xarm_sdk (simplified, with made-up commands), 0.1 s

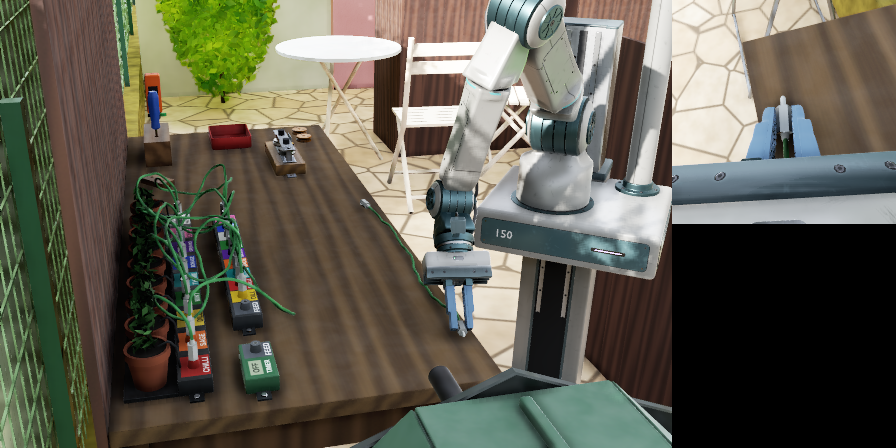R 480 -56 29, 62 33 -72, 47 -88 0, 15. Base. Camera 1598 255 699, -83 -40 -39, -44 90 0
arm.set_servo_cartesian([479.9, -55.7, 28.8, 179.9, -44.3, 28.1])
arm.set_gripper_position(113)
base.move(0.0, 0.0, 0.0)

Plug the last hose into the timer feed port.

arm.set_servo_cartesian([480.4, -58.0, 62.1, 180.1, -40.0, 33.3])
arm.set_gripper_position(0)
base.move(0.0, -0.1, 0.0)
